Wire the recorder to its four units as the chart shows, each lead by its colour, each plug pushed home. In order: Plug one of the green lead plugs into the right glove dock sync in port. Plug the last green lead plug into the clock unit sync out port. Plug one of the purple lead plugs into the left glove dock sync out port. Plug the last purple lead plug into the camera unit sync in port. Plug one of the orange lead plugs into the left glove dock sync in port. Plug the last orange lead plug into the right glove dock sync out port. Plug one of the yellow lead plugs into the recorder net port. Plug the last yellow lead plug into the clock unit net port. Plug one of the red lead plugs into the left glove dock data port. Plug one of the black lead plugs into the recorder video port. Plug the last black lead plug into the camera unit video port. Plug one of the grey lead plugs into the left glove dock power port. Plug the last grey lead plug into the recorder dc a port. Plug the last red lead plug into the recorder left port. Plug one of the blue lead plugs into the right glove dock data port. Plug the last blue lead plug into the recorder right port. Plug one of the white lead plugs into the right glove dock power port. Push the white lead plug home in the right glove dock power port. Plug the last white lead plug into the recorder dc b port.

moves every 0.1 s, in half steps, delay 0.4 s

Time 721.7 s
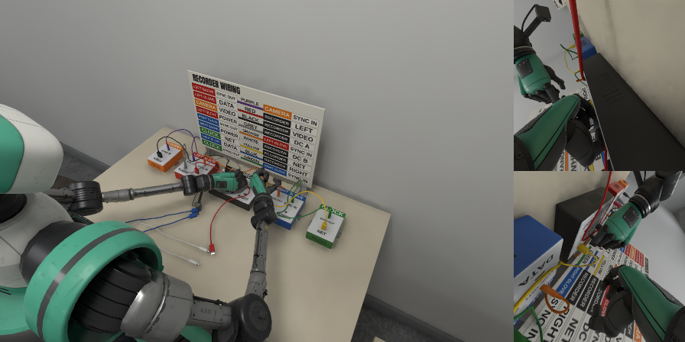C545 R507690442561507579421500561015t517526606i517569608m506544574r490540566l479539559e486666308 L476711460548524584413502549000t516465606i518444609m506455562r490457556l478458551e362670397

L498430500t501494497i501506496
L500452500
hold
hold
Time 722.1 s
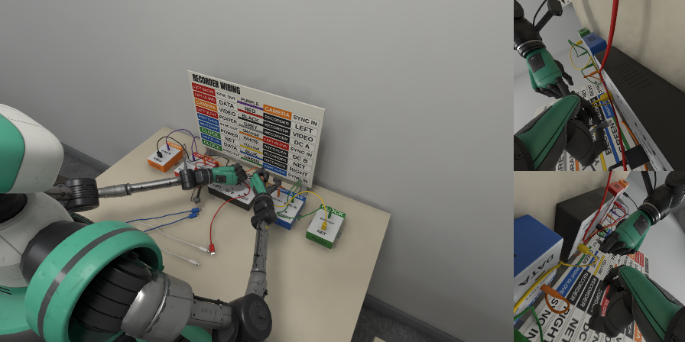C545 R507690442561507579421500561015t517526606i517569608m506544574r490540566l479539559e486666308 L476700460548524584413502549000t517465607i518444609m506455562r490457556l478458551e357668401

hold
hold
hold
hold
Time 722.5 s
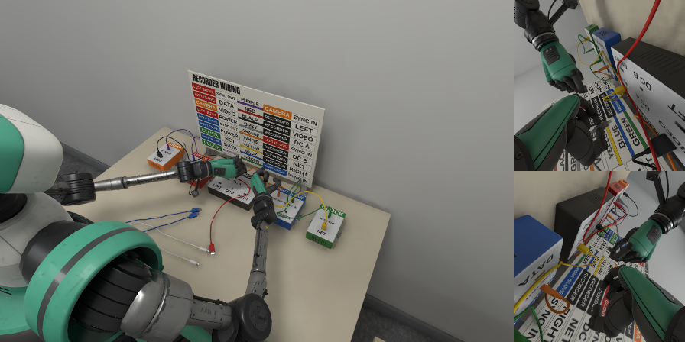C545 R507690442561507579421500561015t517526606i517569608m506544574r490540566l479539559e486666308 L476694460548525584413502549001t517465607i518444609m506455562r490457556l478458551e355667404

L500526500504502500500
L500554500508502502500
L498564498t501493497
L500554498506500502500
L500540500504500502500
L500530498
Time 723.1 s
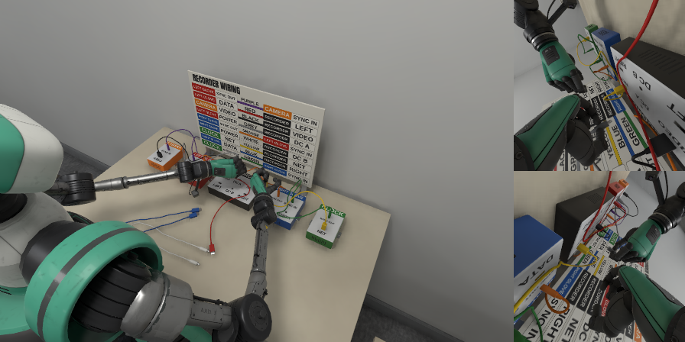C545 R507690442561507579421500561015t517526606i517569608m506544574r490540566l479539559e486666308 L476698461548523584413501550001t517465607i518444609m506455562r490457556l478458551e356668401

L498518500
L500512500
L500510500
L500510500t501494497
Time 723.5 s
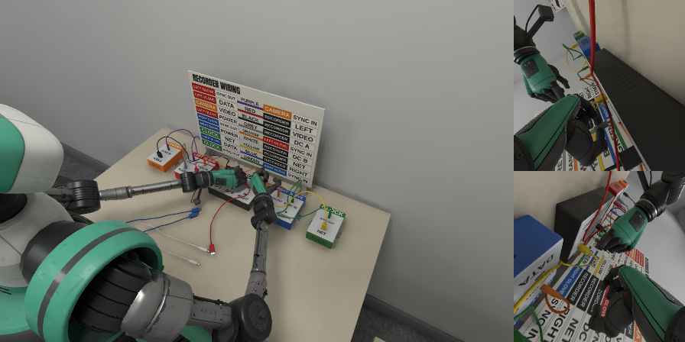C545 R508690442561507579421500561015t517526606i517569608m506544574r490540566l479539559e486666308 L476708461548521585413498550001t517465607i518444609m506455562r490457556l478458551e360670397

hold
Lt501493497i501508496
Lt502491496i502509495
Lt502490495
